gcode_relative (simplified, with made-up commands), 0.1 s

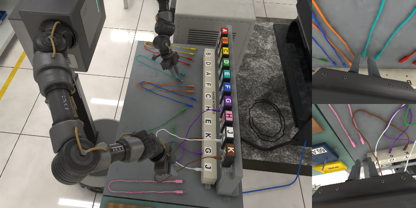R 508 -435 137, 50 0 -87, 0 100 0, 22. L 485 174 35, 45 -22 -87, 44 90 0, 22. Base. Camera 473 -879 1178, -6 59 -81, 99 11 1

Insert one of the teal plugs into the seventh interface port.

T1 G91 G1 X-0.6 Y-0.1 Z-0.3
T2 G91 G1 X1.8 Y-0.6 Z-4.5
